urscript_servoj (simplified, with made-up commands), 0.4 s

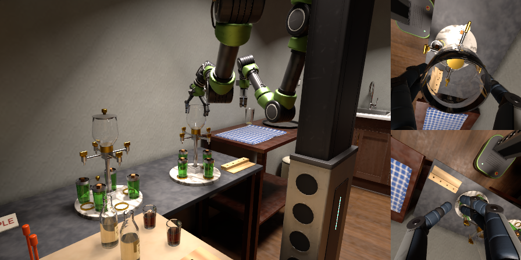R joints 19 9 125 -23 -99 -155, 475 -399 405, 0 0 -100, -58 82 0, 15, tips 0 -16 145, 12 16 147, -12 15 147. L joints -41 40 69 -32 -83 -129, 609 -163 367, 1 0 -100, 97 23 1, 101, tips 0 59 145, 12 -58 147, -12 -58 147. Torso joints 841. Base. Camera -383 845 608, 68 -69 -23, -71 -71 2
right: servoj([0.3243, 0.1629, 2.1794, -0.3941, -1.7333, -2.7005])
right: rq_move(225)
right: set_thumb([0.000, -0.016, 0.145])
right: set_index([0.012, 0.016, 0.147])
right: set_middle([-0.012, 0.015, 0.147])
left: servoj([-0.7192, 0.6916, 1.2018, -0.5610, -1.4525, -2.2484])
left: rq_move(52)
left: set_thumb([0.000, 0.059, 0.145])
left: set_index([0.012, -0.058, 0.147])
left: set_middle([-0.012, -0.058, 0.147])
set_torso([0.841])
set_base([0.000, 0.000, 0.0000])

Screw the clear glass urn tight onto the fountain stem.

right: servoj([0.3253, 0.1630, 2.1792, -0.3932, -1.7329, -2.7009])
right: rq_move(226)
right: set_index([0.012, 0.015, 0.147])
right: set_middle([-0.012, 0.016, 0.147])
left: servoj([-0.7200, 0.6925, 1.1999, -0.5610, -1.4520, -2.2494])
left: rq_move(94)
left: set_thumb([0.000, 0.051, 0.145])
left: set_index([0.012, -0.051, 0.147])
left: set_middle([-0.012, -0.051, 0.147])
set_base([0.000, 0.000, 0.0001])
